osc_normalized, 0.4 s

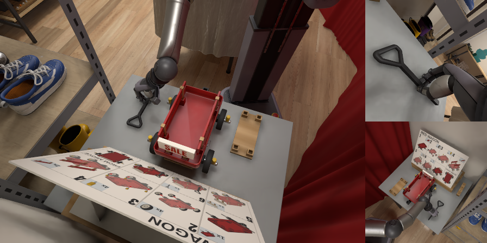R 309 -624 13, 3 4 -100, -43 -90 -5, 5, tips 13 30 104, 20 47 105, 5 47 105, -8 34 50. Base. Camera 792 -516 653, -51 3 -86, 6 100 0

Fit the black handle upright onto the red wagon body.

[-0.002, 0.006, 0.050, 0.000, 0.000, 0.000, 1.00, 0.000, 0.000, 0.000, 0.000, 0.000, 0.000, 0.000, 0.000, 0.000, 0.000, 0.007, -0.022, 0.000, 0.000, 0.000]
